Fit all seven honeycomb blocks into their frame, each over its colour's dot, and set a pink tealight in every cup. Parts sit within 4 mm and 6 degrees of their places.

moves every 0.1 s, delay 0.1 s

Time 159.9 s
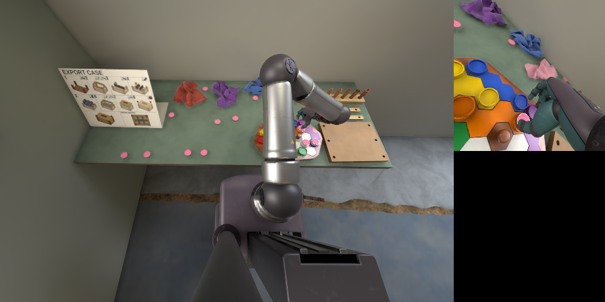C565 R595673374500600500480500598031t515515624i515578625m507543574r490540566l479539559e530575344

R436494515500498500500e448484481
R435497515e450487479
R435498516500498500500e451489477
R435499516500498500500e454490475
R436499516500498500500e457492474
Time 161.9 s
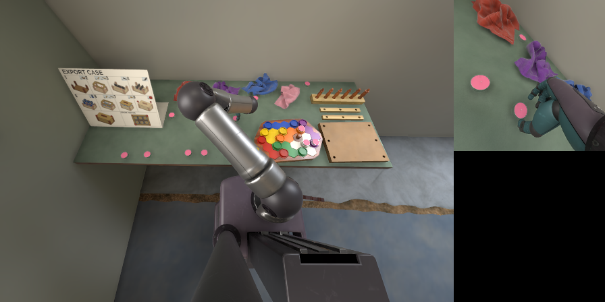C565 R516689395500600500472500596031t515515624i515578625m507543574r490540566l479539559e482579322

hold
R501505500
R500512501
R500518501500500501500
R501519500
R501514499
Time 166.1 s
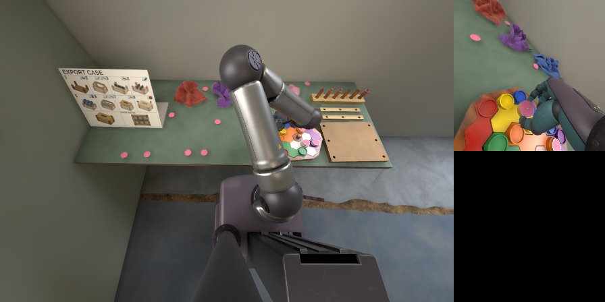C565 R571668359500600501472499596020t515522624i515570625m507544566r490541559l478540554e514563333

R559502461e558512524
R559504461e562515522
R559507461e565519519
R557515462e568524516
R552523465e566529513
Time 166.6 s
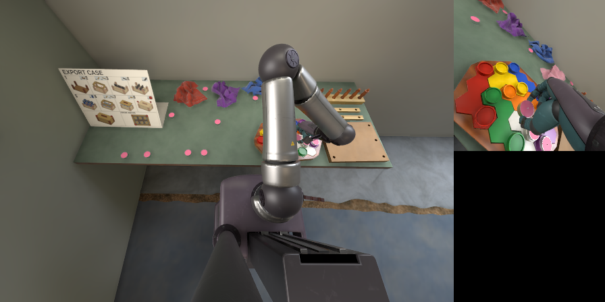C565 R596671342500600500472499596020t515522624i515570625m507544566r490541559l478540554e540570342

R537531474e553530510
R522533484e537528508
R508524493
R503512498
hold
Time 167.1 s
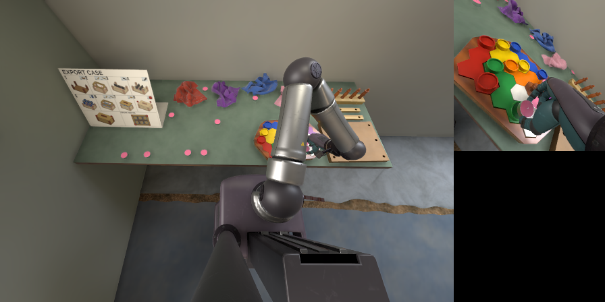C565 R606682336499600500472499596020t515522624i515570625m507544566r490541559l478540554e555580345

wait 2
R498501498
R496503498
R496506498
R498508499
R499508499
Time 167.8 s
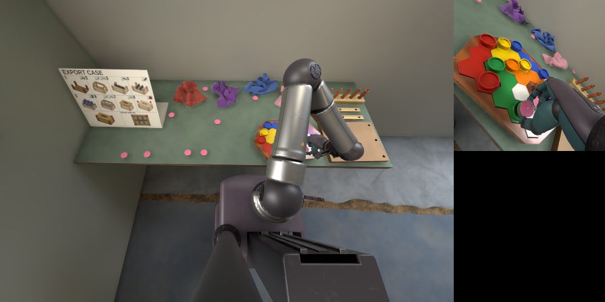C565 R605683335500600500472500596020t515522624i515570625m507544566r490541559l478540554e556581345

R500507499
R500504499
R500503499t500504499i500496499
Rt500501500i500499500
Rt500499500i500501500
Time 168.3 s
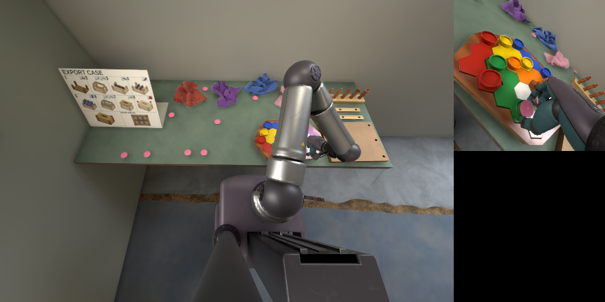C565 R605686335500600500472500596020t515522624i515570625m507544566r490541559l478540554e556583346

Rt500497500i500503500
Rt500495500i500505500
Rt500494500i500506500m500499504r500500502l500500502
Rt500496500m500499505l500500503
Rm500500506l500500503
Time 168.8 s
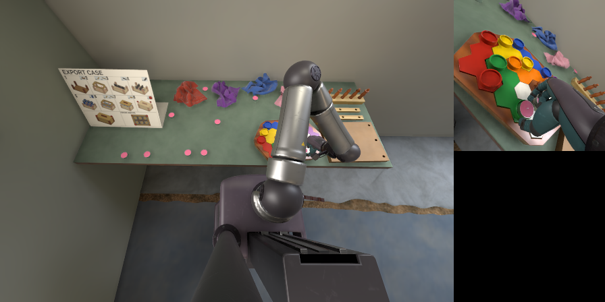C565 R605686335500600500472500596029t515517624i515576625m507544568r490541560l478540554e556583346

Rm500500504r500500502l500500503
Rr500500502
Rm500500502
Rr500500502l501500501
Rr500500502
Rr500500502
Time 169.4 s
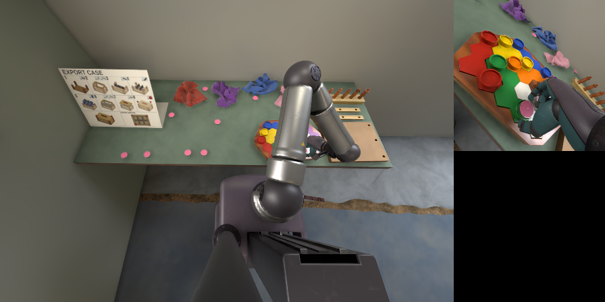C565 R605686335500600500472500596030t515515624i515578625m507544574r490541564l479540558e556583346

R500497499l500499501
R500487499r500499501
R499474502r500499501e487484496
R491465516e471476494
R482464533r500500501l501500500e457473493
R473472548e448477493
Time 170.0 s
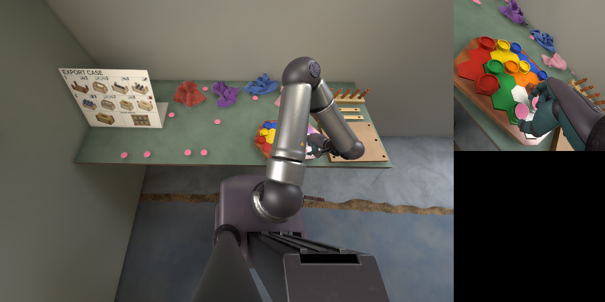C565 R603678338500600500472500596030t515515624i515578625m507544574r490540565l478539559e548575344

R469482555
R466490559
R466495560e455495494
R465497561
R466499561
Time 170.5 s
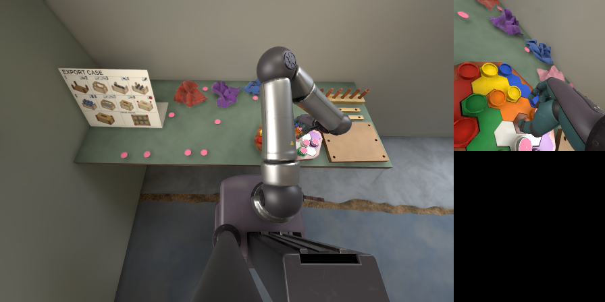C565 R590671362500600500472500596031t515515624i515578625m507544574r490540566l479539559e528571341

R466499561e468503495
R466499560e471506496
R466499560e474508498
R466499560e478510499
R466499561e481512501
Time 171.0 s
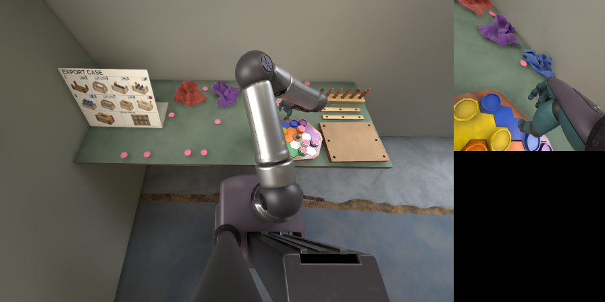C565 R576671389500600500472500596031t515515624i515578625m507544574r490540566l479539559e516573340

R466500560e484514502
R466500560e487517504
R466502560e491520506
R467506560e494525508
R468512559e498530511
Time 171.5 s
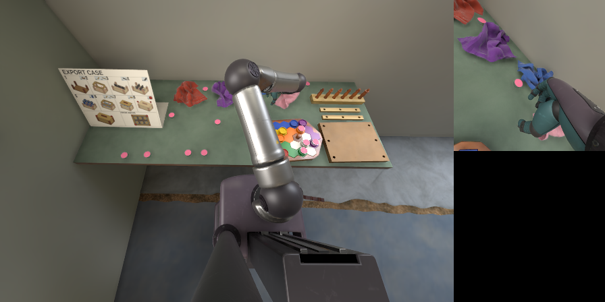C565 R561672415500600500472500596031t515515624i515578625m507544574r490540566l479539559e511581342

R471523554e501536513
R474533547
R483539532
R491538518
R499526506
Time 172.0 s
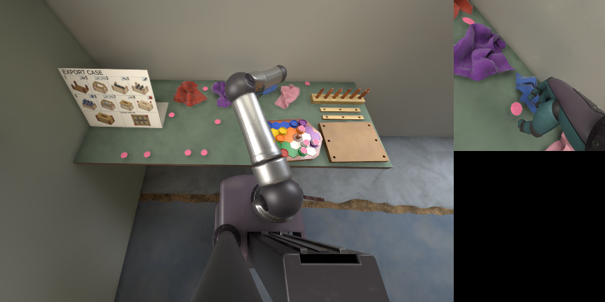C565 R550683436500600500472500596031t515515624i515578625m507544574r490540566l479539559e513596347

hold
hold
hold
hold
hold
R501505499
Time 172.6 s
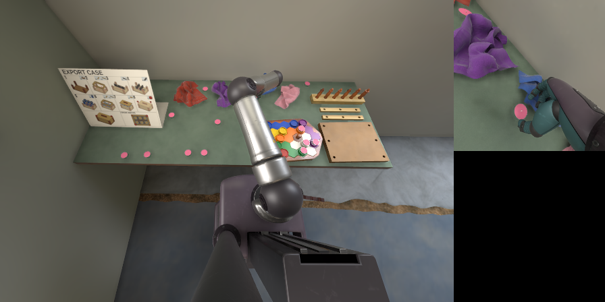C565 R550688437500600500472500596031t515515624i515578625m507544574r490540566l479539559e514597348

R502512499500501500500
R502518499e502516504
R502520500
R501515500
R501510499
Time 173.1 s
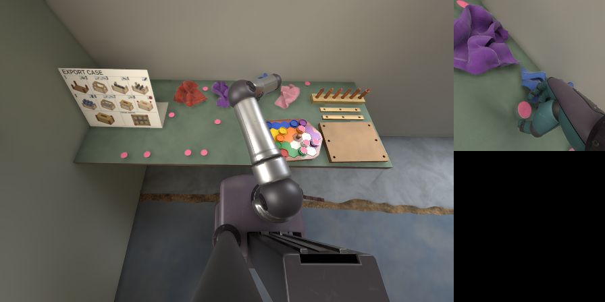C565 R550695437500600500473500596031t515515624i515578625m507544574r490540566l479539559e515602349

hold
hold
hold
Rt500505500i500495500
hold
hold
